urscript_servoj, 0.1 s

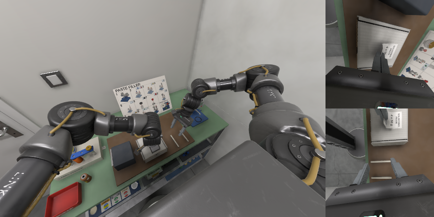R joints 88 60 -108 116 -55 8 -136, 415 -290 145, -7 42 -91, 98 19 1, 60. L joints 85 -21 -114 88 -70 -23 110, 428 -127 95, 33 -7 -94, 95 1 33, 0. Torso joints 864. Base. Camera 122 -39 712, 62 -33 -71, -47 -88 0
servoj([1.5337, 1.0451, -1.8866, 2.0290, -0.9590, 0.1428, -2.3767]) # right
rq_move(115) # right
servoj([1.4909, -0.3735, -1.9884, 1.5305, -1.2210, -0.3970, 1.9181]) # left
rq_move(254) # left
set_torso([0.864])
set_base([0.000, 0.000, 0.0000])

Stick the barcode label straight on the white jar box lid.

servoj([1.5339, 1.0459, -1.8865, 2.0298, -0.9592, 0.1425, -2.3769]) # right
servoj([1.4587, -0.3374, -1.9625, 1.4482, -1.1753, -0.2710, 1.7960]) # left
rq_move(199) # left
set_base([0.000, 0.000, 0.0001])
